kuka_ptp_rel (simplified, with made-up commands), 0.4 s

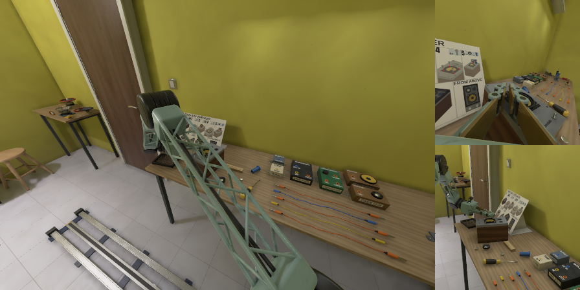R joints -16 63 76 -65 99 140, 883 -76 170, -16 -97 -16, -99 15 6, 8. Torso joints 31. Base. Head -24 32. Camera 62 174 722, 77 -34 -54, -40 -92 0

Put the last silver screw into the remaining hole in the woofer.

PTP_REL {A1 -0.01, A2 0.13, A3 -0.11, A4 -0.03, A5 0.06, A6 0.01}
GRIP(18.8)
